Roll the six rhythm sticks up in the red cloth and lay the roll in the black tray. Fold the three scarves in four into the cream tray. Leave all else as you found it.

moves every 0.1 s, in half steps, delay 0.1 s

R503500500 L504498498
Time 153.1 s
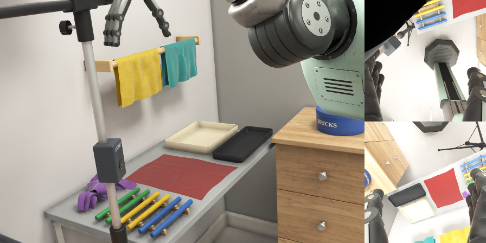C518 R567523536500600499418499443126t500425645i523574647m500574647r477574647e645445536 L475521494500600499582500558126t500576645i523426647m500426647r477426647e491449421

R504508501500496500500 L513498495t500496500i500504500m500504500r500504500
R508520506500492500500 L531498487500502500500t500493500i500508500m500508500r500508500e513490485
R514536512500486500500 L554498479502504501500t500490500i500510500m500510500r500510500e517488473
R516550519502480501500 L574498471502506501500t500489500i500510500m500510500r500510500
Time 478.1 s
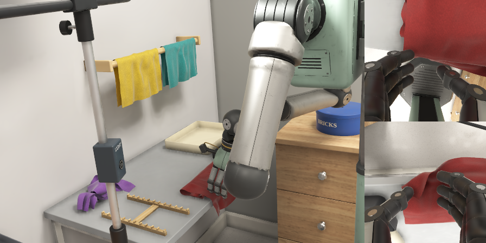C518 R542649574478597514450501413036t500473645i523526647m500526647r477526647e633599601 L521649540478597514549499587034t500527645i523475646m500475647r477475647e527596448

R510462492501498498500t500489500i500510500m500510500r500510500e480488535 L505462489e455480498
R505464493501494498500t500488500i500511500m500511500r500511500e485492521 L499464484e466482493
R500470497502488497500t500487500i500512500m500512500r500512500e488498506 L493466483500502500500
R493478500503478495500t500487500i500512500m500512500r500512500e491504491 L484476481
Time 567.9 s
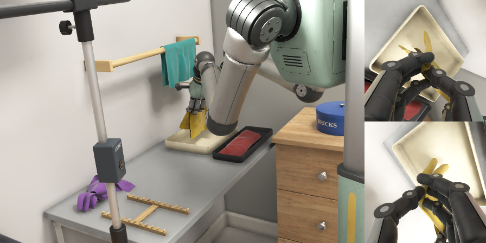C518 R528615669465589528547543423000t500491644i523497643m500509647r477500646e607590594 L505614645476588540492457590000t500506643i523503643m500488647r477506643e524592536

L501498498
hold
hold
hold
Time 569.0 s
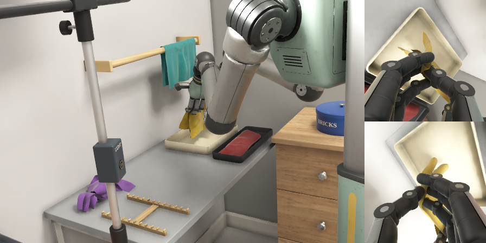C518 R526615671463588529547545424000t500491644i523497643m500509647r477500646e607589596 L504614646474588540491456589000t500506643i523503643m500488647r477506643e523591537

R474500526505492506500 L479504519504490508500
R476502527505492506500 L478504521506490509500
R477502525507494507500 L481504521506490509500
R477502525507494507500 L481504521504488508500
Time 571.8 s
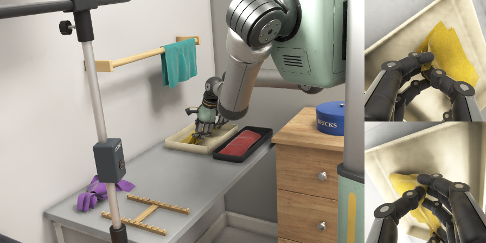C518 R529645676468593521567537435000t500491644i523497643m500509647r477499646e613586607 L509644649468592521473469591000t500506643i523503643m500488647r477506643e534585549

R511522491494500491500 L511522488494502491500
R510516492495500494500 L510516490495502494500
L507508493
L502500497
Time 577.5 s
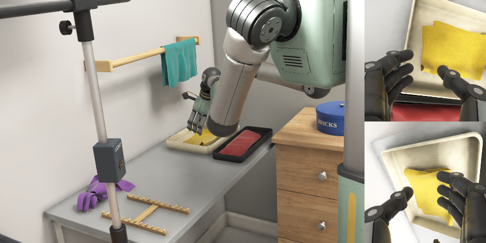C518 R534632677463589526566545440036t500472645i523525647m500526647r477526647e617590603 L508631639473591530553488584036t500528645i523474647m500474647r477474647e524593534

R502492501505498503500 L495492487495536507500
R503494500505498503500 L495492489495534507500
R503494500505498503500 L495492489495534507500
R503492500505498503500 L497492490497534508500
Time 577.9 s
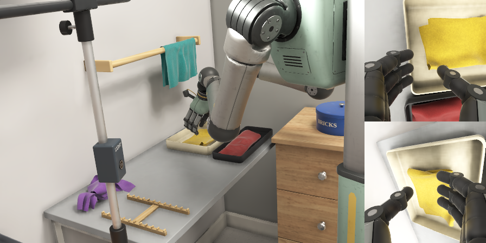C518 R534631677461588528566548442036t500472645i523525647m500526647r477526647e619590603 L507630637476591533572494569036t500528645i523474647m500474647r477474647e524595531

R502492501504498501500 L497492490496536509500
R502494501503498502500 L497492490494536508500
R502492501505498503500 L497494490495534507500
R503492500507498505500 L497494493496534509500
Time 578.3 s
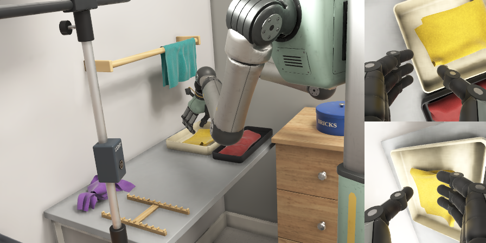C518 R534630678459586530566551445036t500472645i523526647m500526647r477526647e621591603 L506628636480591536588501548036t500528645i523474647m500474647r477474647e526596528

R503492500507498505500 L499492494495534514500
R503494500504498505500 L499494494496532517500
R503494500504498505500 L497494493497530518500
R501494498505500506500 L499494494498530516500
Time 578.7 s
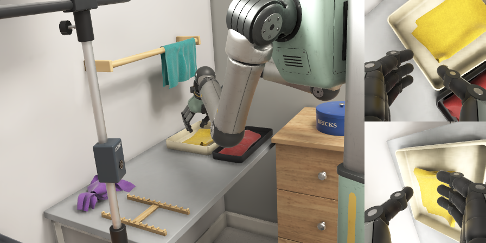C518 R535629678455583533565555448036t500472645i523526647m500526647r477526647e624592603 L506627635479590538596512524036t500528645i523474647m500474647r477474647e526597526

R501492498505500506500 L499494494497532518500
R503492500505500506500e507504493 L499494494499532519500
R503494500504500505500 L500492497499530519500
R501494498504500505500 L500494497497532518500
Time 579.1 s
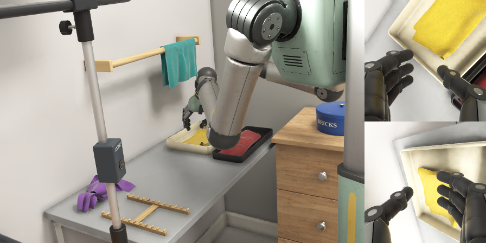C518 R535628679452580536563560450036t500472645i523526647m500526647r477526647e627593601 L505626634477588542597526501036t500528645i523474647m500474647r477474647e523598523

R503492500505500506500 L500494497497532518500
R504494498505498506500 L500494497497530518500
R504494498507498505500 L500492497499530519500e477496494
R501492498507500505500 L498494499499532519500e476496493
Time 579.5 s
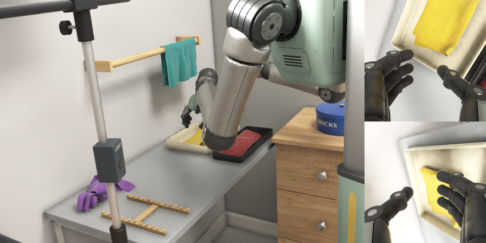C518 R535627679448577538560564453036t500472645i523526647m500526647r477526647e629594600 L505625634475585546589539477036t500528645i523474647m500474647r477474647e520597520

R501494498505500506500 L498496499497532518500
R501494498505498506500 L500494497497532518500
R503492500504500505500 L501494498497532518500
R503492500504500505500 L501494498497530518500
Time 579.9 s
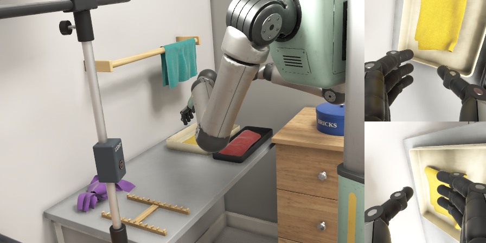C518 R535625679445572541558569456036t500472645i523526647m500526647r477526647e633595599 L505624634475582551573551454036t500528645i523474647m500474647r477474647e514596518

R503494500505500506500 L498494499499530519500
R501494498505500506500 L498494499499532519500
R501492498505498506500 L500494497498530516500
L501494498498524513500
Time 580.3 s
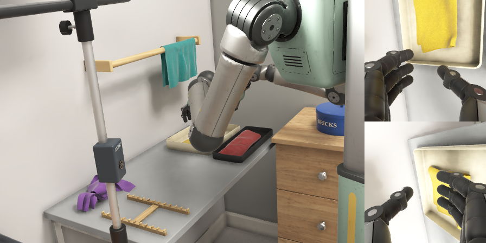C518 R535624679442569543555572458036t500472645i523526647m500526647r477526647e635596598 L505623634476580555555558440036t500528645i523474647m500474647r477474647e511595516

R503496500503500502500 L500496497498518510500
L500496497499510504500
L501498498
hold
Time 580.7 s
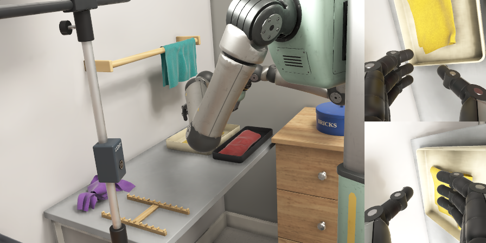C518 R535624679441567544554574460036t500472645i523526647m500526647r477526647e637596598 L505623634478579557545560434036t500528645i523474647m500474647r477474647e509595515

hold
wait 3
L502498501
hold
L501498498
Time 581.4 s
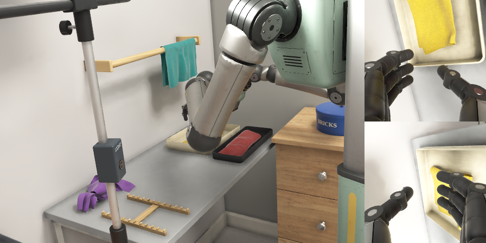C518 R535624679441567544554574460036t500472645i523526647m500526647r477526647e637596598 L505623635478579557545560434036t500528645i523474647m500474647r477474647e509595515

hold
hold
R501492498504500505500 L500492500507500505500
R501488498508500510500e523500502 L502488501515502510500e438472481
R502482497511500515500e538498505 L503482500521502515500e412454475
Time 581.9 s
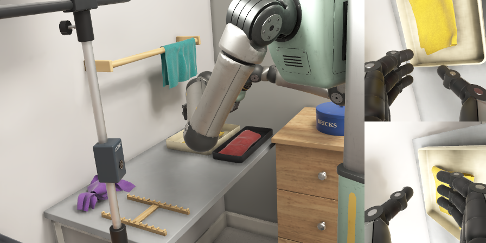C518 R535623679438564546551577462036t500472645i523526647m500526647r477526647e639597598 L505622635475575561542565437036t500528645i523474647m500474647r477474647e502592513

R502478497513500519500e537502497 L504478498526502518500
R501478498515500520500 L504478498529502521500
R500480497517500522500 L501480498529502521500
R500478500517502522500e527502490 L501482498528502520500
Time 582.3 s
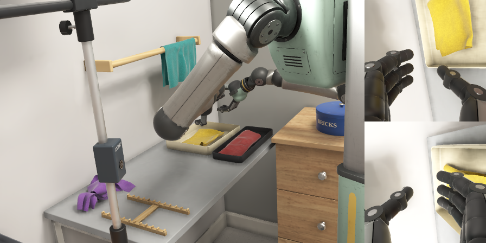C518 R535618679431551551541586470036t500472645i523526647m500526647r477526647e645597596 L505617636467559574532580449036t500528645i523474647m500474647r477474647e488582511

R500478500515502520500e529496501 L501482498528502520500
R501480498517500522500 L503480500529502521500
R501482498517500522500 L502480501529502521500
R498480499515500520500 L500482500531500519500
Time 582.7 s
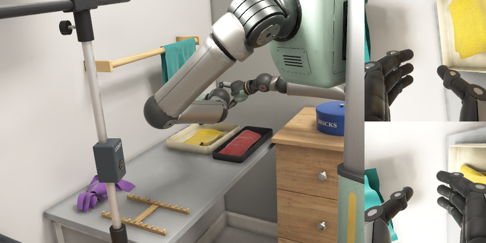C518 R535614679424533556526594480036t500472645i523526647m500526647r477526647e651597595 L505613636462537585518593467036t500528645i523474647m500474647r477474647e482575515

R498480499517500522500 L500480500531498519500
R496480499519500525500 L500480503531496519500
R496480499520500527500e493504493 L499480504529492518500
R497480500520502527500e495500504 L500482503530490516500
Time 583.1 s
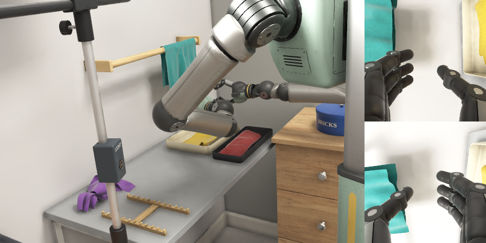C518 R533609680420512559509599493036t500472645i523526647m500526647r477526647e652599591 L505609637457512590504599489036t500528645i523474647m500474647r477474647e487579519

R496480502520502527500 L499480504530490516500e555538516
R494482501520500527500 L499482504530490516500e564542511
R494480501520500527500 L497482505530488516500e567538513
R492480501520500527500e464500506 L498482506530490516500e568532518
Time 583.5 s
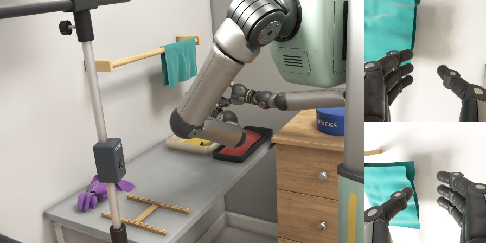C518 R532605680420487559489599508036t500472645i523526647m500526647r477526647e649599590 L504604639451486586492599511036t500528645i523474647m500474647r477474647e498586522

R492482501520500527500e462496515 L498482506527490517500e568528521
R494484501517500522500e464496513 L499484504522492513500e558518521
R496488499511500515500e468496507 L499490502517494510500e546512518
R500492497506500509500
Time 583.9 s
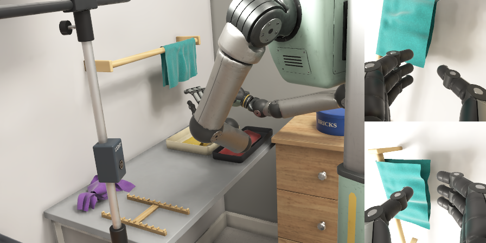C518 R531601681425465556472594521036t500472645i523526647m500526647r477526647e642599592 L504600640448465578480594529036t500528645i523474647m500474647r477474647e512592526

L500496497
R501498498
hold
R498498499 L500498500
